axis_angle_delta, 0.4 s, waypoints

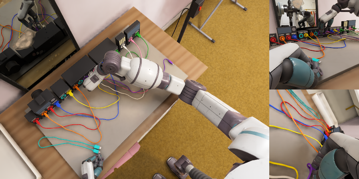R 814 -4 65, 44 3 -90, -1 100 3, 0, tips 19 45 154, 24 70 156, 9 56 78. L 485 239 -6, 14 -56 -82, -94 18 -29, 0, tips 46 -81 125, 29 -56 79, 8 -50 80. Base. Camera 374 84 1095, 22 -22 -95, -70 -71 0

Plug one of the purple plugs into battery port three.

right position: 1.1 0.1 -0.3; rotation: 0.00 -0.13 -0.99 6.0; thumb: 0.4 1.4 -0.4; index: 0.2 -1.6 -0.5; middle: 0.0 0.0 0.1
left position: 0.0 0.0 -1.1; rotation: -0.89 0.46 -0.02 0.9; thumb: -0.4 0.0 0.1; index: 0.1 0.0 0.0; middle: 0.0 0.0 0.3
base: 0.0 0.0 0.0
